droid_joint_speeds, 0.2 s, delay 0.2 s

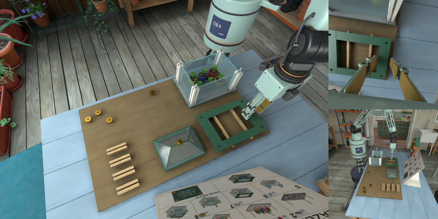R joints -38 44 113 0 23 -26, 583 440 56, 0 0 -100, -90 43 0, 56. Torso joints 167. Base. Camera 1099 393 680, -37 -34 -86, -66 75 -1

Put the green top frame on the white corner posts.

[0.00, 0.03, 0.00, 0.00, -0.02, 0.00, 0.68, 0.000, 0.000, 0.000, 0.00]
